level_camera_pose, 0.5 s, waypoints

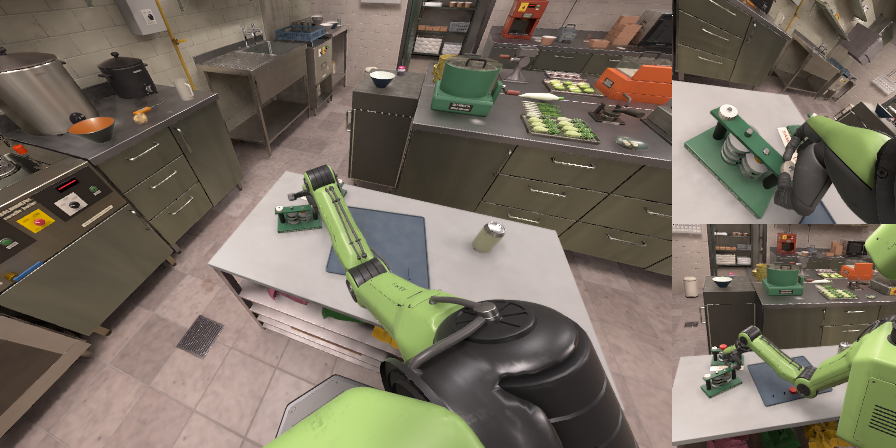R -82 559 573, 4 100 2, -31 -1 95, 7, tips 14 31 107, 19 62 109, 7 43 67, -10 41 59. Head -28 49. Camera 633, 0 75 66, 100 0 0
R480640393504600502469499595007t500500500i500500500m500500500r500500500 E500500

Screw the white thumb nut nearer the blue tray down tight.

R481640393482598500500500600000t507523486i503478485m500501497r500501498
